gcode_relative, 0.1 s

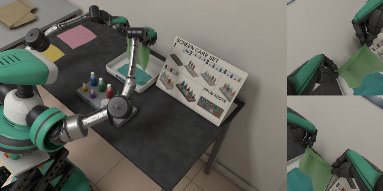R 725 -223 262, 21 13 -97, 95 19 23, 0, tips 13 40 126, 21 51 126, 4 48 126, -12 47 121, -28 49 109. L 741 -76 236, 20 -17 -97, -94 25 -24, 0, tips 15 -45 123, 21 -57 126, 4 -52 124, -13 -49 122, -28 -52 109. Base. Camera -159 -912 1124, 52 41 -75, 62 -78 1

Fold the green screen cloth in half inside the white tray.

G4 P0
